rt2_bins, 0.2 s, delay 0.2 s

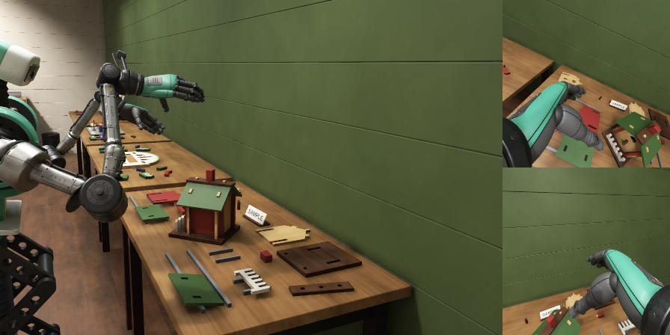R 521 -166 479, 68 41 -61, 71 -56 42, 96, tips 15 -12 123, 21 106 124, 4 106 125, -13 107 122, -28 104 102. L 532 284 341, 37 -70 -61, -83 -55 12, 96, tips 15 12 123, 21 -106 124, 4 -106 125, -13 -107 122, -28 -104 102. Base. Camera 144 -1382 576, 43 87 -23, 90 -44 2

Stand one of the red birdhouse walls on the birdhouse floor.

0 128 128 128 128 128 128 0 128 128 128 128 128 128 128 128 128 128 128 128 128 128 128 128 128 128 128 128 128 0 128 128 128 128 128 128 128 128 128 128 128 128 128 128 128 154 143 127
